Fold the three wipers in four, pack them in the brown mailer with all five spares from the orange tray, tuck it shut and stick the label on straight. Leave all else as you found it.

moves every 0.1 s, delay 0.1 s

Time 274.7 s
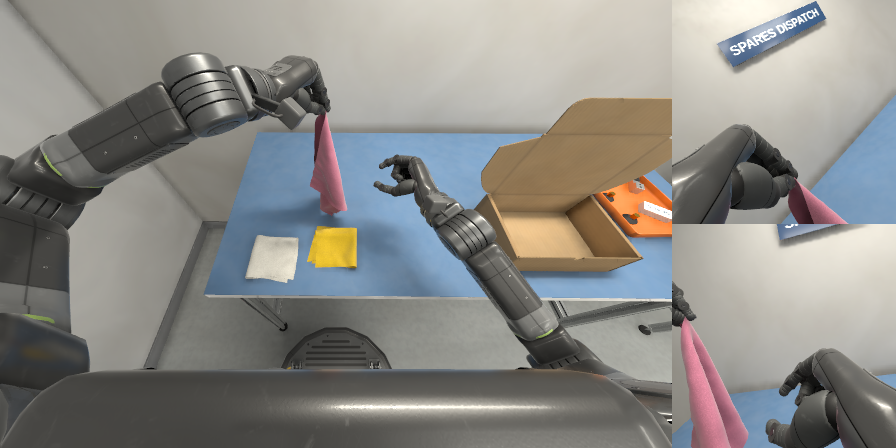C557 R528596345427547550529455585017t515524624i515570625m506544574r490540566l478539560e601619246 L493562355535582545461557427000t517452623i523445627m505458623r487453622l472451610e394561296 E500554

R499508494494511509500e468519483
R499509494494510509500e466518482
R498509494495509509500e466516482
R498509495495509509500e466514482
R498509495495510509500e466511483
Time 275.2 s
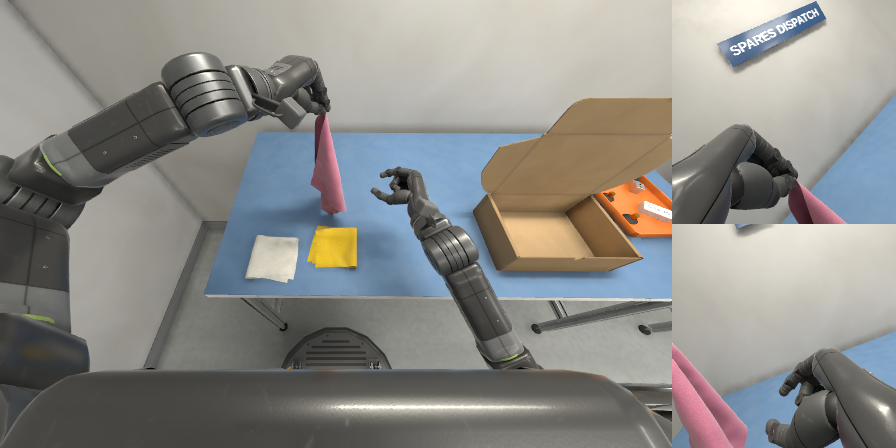C557 R527600343430542558550471582017t515524624i515570625m506544574r490540566l478539560e586628238 L493562355535582545461557427000t517452623i523445627m505458623r487453622l472451610e394561296 E500554

R497508495495509508500e467509484
R497509495495508507500e472506486
R498508496496508507500e481504490
R498508496496508507500e489502494
R497508496496507507500e492502496
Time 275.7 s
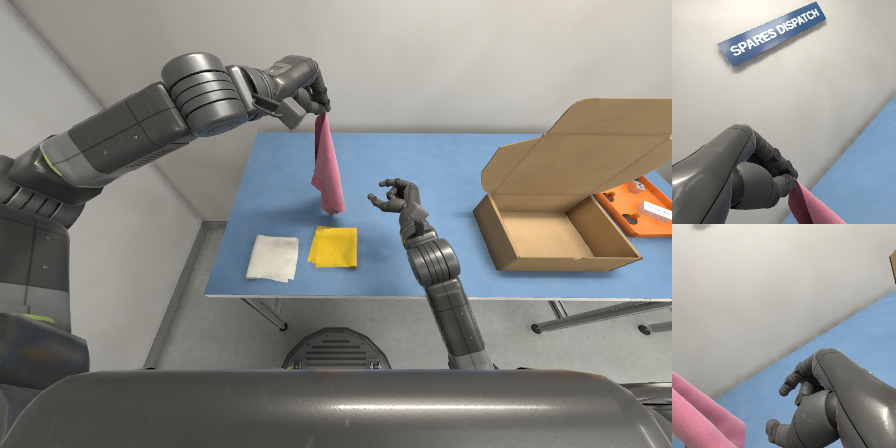C557 R527605341434537566566486574017t515524624i515570625m506544574r490540566l478539560e572632231 L493562355535582545461557427000t517452623i523445627m505458623r487453622l472451610e394561296 E500554

R497507497496507506500e490501496
R497507497497506505500e490501496
R498506497497506505500e491501496
R499504497498504504500e494501497
R499501499
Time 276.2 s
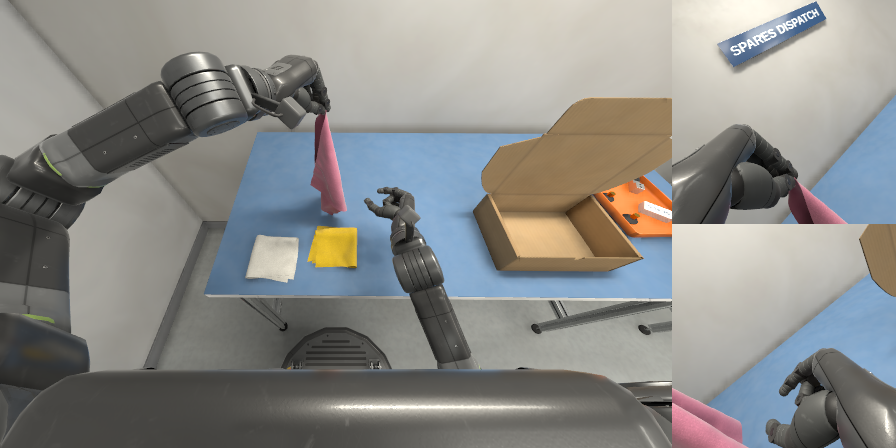C557 R525608339439535571575498566017t515524624i515570625m506544574r490540566l478539560e568633228 L493562355535582545461557427000t517452623i523445627m505458623r487453622l472451610e394561296 E500554

hold
hold
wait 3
R502500501
hold
hold
